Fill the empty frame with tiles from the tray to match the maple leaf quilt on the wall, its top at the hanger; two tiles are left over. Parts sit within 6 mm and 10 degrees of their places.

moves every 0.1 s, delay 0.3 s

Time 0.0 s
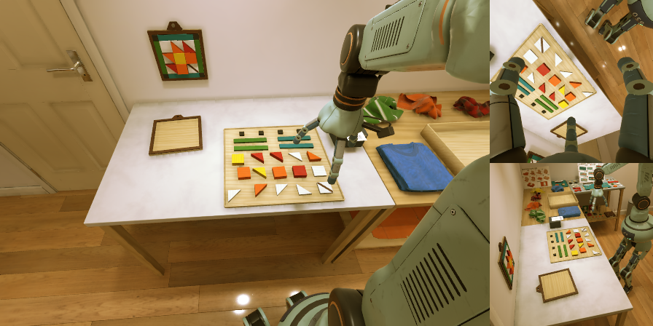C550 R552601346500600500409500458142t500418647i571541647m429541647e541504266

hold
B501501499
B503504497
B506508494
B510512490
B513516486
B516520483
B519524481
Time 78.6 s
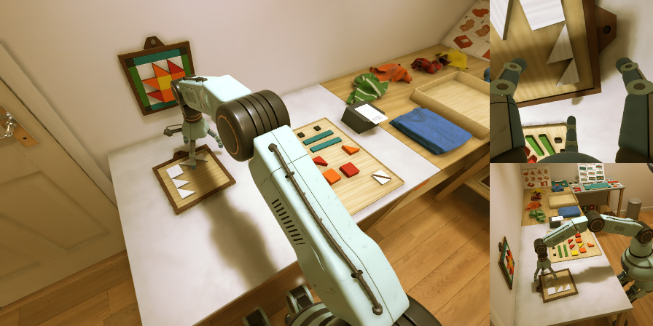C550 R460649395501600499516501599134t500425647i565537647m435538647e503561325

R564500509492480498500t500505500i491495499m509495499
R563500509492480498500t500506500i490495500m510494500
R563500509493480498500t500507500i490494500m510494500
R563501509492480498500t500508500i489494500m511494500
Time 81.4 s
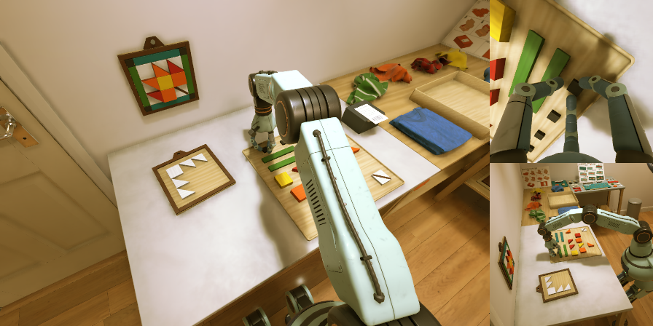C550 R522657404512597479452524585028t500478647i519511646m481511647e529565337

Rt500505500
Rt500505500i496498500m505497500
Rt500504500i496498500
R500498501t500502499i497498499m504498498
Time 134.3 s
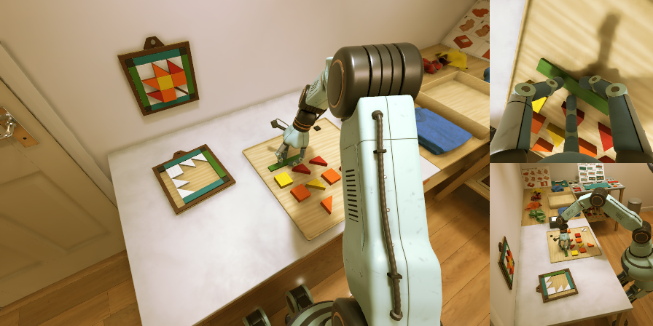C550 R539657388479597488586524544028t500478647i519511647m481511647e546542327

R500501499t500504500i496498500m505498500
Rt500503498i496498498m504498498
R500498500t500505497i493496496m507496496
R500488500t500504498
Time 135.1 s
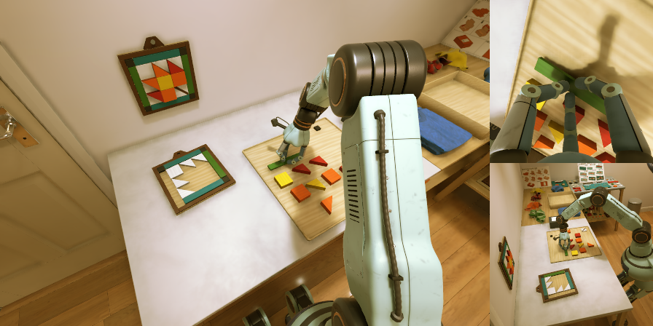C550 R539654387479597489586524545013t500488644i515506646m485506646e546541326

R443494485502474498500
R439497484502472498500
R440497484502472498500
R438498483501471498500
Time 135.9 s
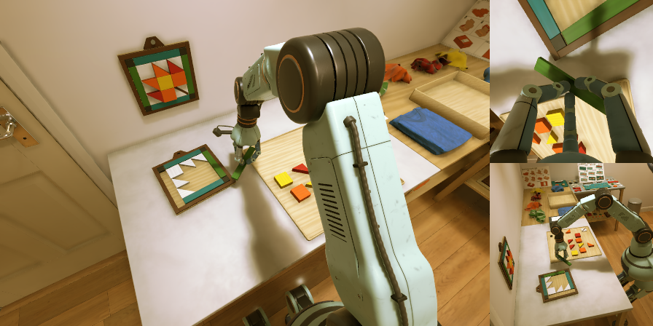C550 R497645376495599485538516591013t500489644i516506646m485505646e525534317

R439502483498472500500
R439503483497472500500
R438503484496471500500
R441505485496472500500
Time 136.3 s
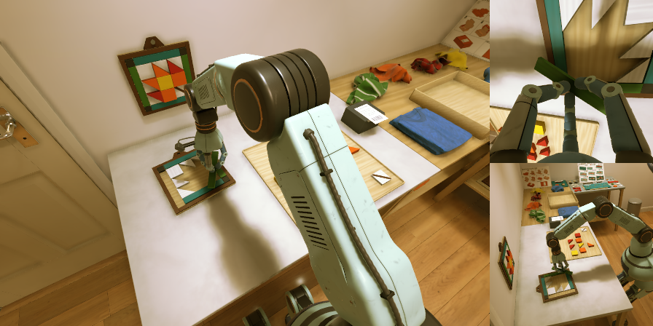C550 R470645370504598483497517598013t500489644i516506646m485505646e511540316

R444508485496474500500
R460515488497482500500
R479520494498490500500
R493514498
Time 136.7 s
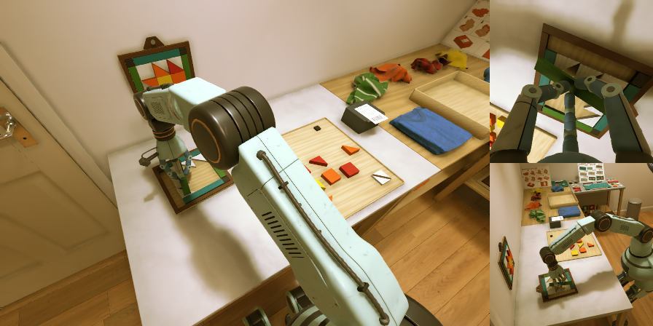C550 R444647363513597481457523587013t500489644i516505646m485505646e495554315

R498505500
hold
hold
R500501502500500501500
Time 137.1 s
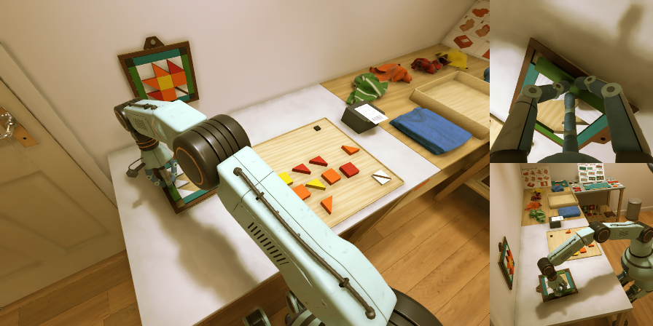C550 R436653360516597480446526580013t500489644i516505646m485505646e486567315

R499503502501499502500
R499505501
R500505501
R499504502
R498502503
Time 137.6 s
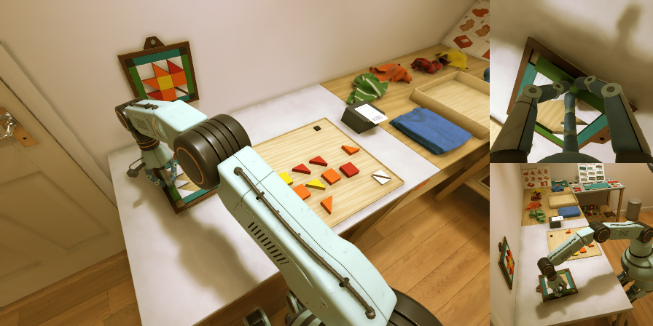C550 R436653361514597480445524580013t500489644i516505646m485505646e486566315

hold
hold
hold
R500500499t500499500i493500498m507500498
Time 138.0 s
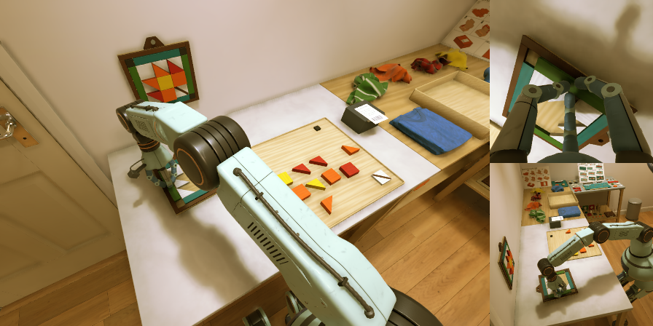C550 R435655362514597481445524580013t500489644i516505646m485505646e486568315

Rt500496501i497502499m503502499
Rt500493502i500504501m500504501
Rt500493502i501504501m498504501
R500500500i502504501m498504501
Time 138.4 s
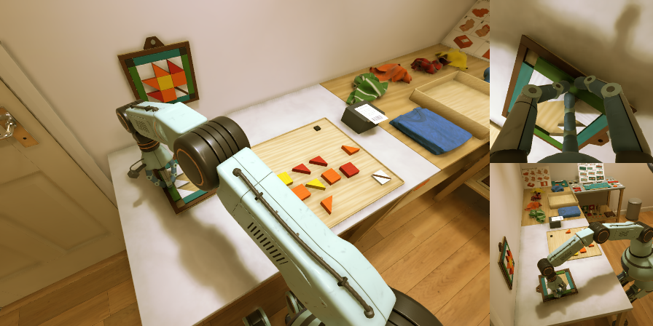C550 R435655361514597481445524580013t500489644i515505646m485505646e486568315

Ri502503500m498503500
Rm500501500
R501497500t500497500i502502500m498501500
R503486501500502500500i502501500m498501500
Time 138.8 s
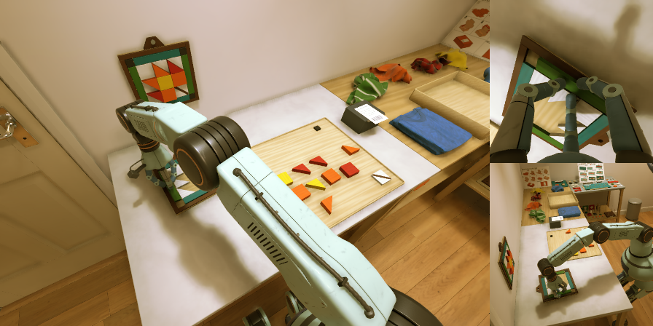C550 R435655361514597481445524580022t500481646i516509647m483509647e486568315

R509476505501505500500
R527479515505517498500
R546490524508529497500
R557496530509536498500
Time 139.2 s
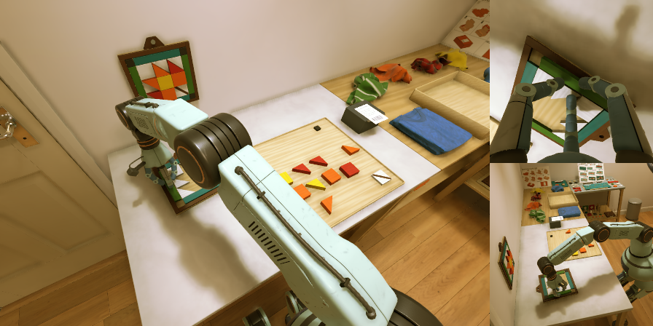C550 R436651362513597481446523581026t500479646i518511646m482511647e487566315

R560498531510538499500
R560499532509538499500
R558500531508537500500
R558500531508537500500
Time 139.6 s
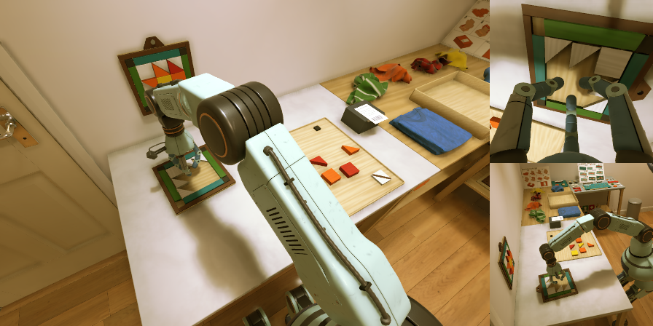C550 R456647372509599487487514598028t500478646i519511646m481511647e497552317

R560500532508538501500
R559500531508538502500
R560500532507538503500
R558499531506537504500
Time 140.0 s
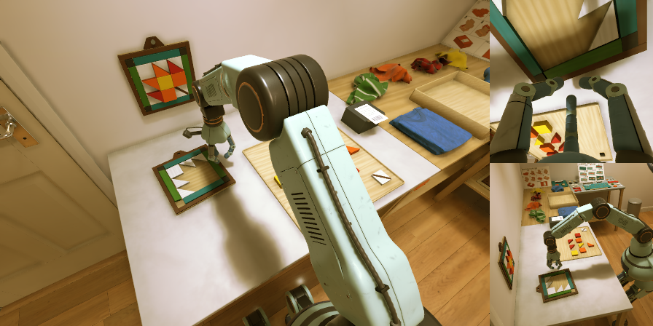C550 R482647386504600496542502591028t500478646i519511646m481511647e512544319

R560500532506538505500
R559500531506537506500
R560500532505538506500
R559500532504538507500
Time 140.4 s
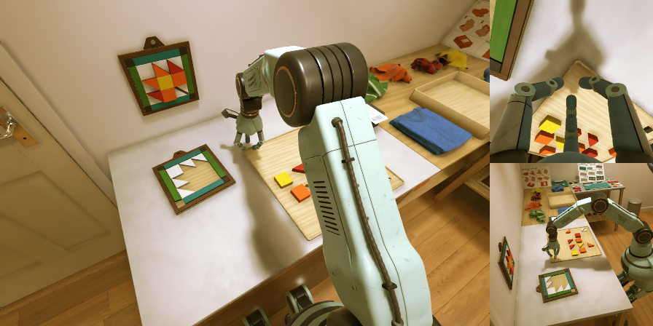C550 R507647400499600505585499553028t500478646i519511646m481511647e525541323

R558501531504537508500
R558500531503537509500
R560500532503537510500
R560500532503537511500
